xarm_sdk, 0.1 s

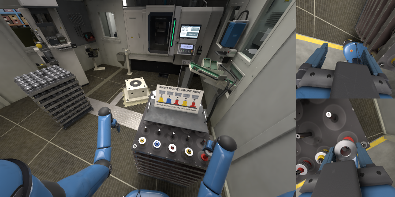R 393 -386 203, 18 -10 -98, -49 -87 0, 57. L 519 323 178, 0 0 -100, 0 -100 0, 94. Base. Camera 113 6 911, 74 5 -67, 7 -100 0
right.set_servo_cartesian([393.1, -386.3, 203.1, -179.8, -12.0, -29.1])
right.set_gripper_position(513)
left.set_servo_cartesian([518.9, 322.8, 178.0, 180.0, 0.0, 0.0])
left.set_gripper_position(850)
base.move(0.0, 0.0, 0.0)

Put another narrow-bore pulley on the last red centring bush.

right.set_servo_cartesian([387.6, -387.7, 200.7, -180.0, -11.8, -29.4])
right.set_gripper_position(395)
left.set_servo_cartesian([519.3, 322.9, 177.7, 180.0, 0.0, 0.0])
